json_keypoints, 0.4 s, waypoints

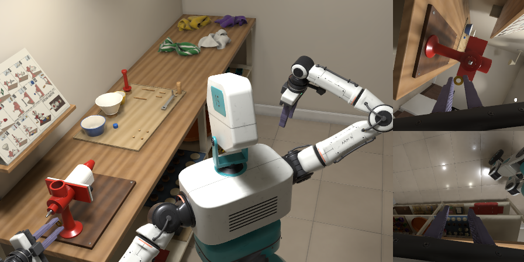R 269 -345 319, 30 0 -96, -48 86 -15, 48. L 316 545 164, 69 -70 -18, 44 20 88, 25. Base. Camera -901 512 1264, 76 -32 -56, -43 -90 -7
{"right": {"points": [233.4, -345.6, 434.0, 285.4, -374.8, 324.3, 252.5, -315.7, 314.3]}, "left": {"points": [233.4, 629.0, 185.7, 325.8, 549.2, 183.6, 306.3, 540.1, 144.6]}, "base": [0.0, 0.0, 0.000]}

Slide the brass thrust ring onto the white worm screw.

{"right": {"points": [233.3, -345.5, 433.9, 285.2, -374.7, 324.2, 252.3, -315.7, 314.2]}, "left": {"points": [251.9, 671.7, 174.7, 345.0, 595.0, 188.9, 331.9, 582.1, 156.9]}, "base": [0.0, -0.1, 0.000]}
